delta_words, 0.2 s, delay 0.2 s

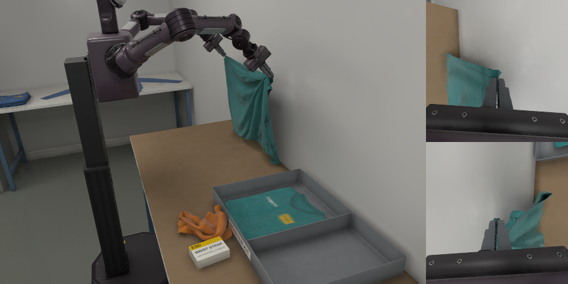R 233 349 1505, 61 77 20, -73 64 -24, 2. L 45 347 2080, 61 76 20, 73 -64 24, 2. Base. Camera 1645, -2 40 92, 100 5 0

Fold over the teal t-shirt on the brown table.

R left 30 down 34 near 11 tipnear 1 tipleft 2 open 3 L left 30 down 33 near 10 tipleft 2 close 1 B500500500
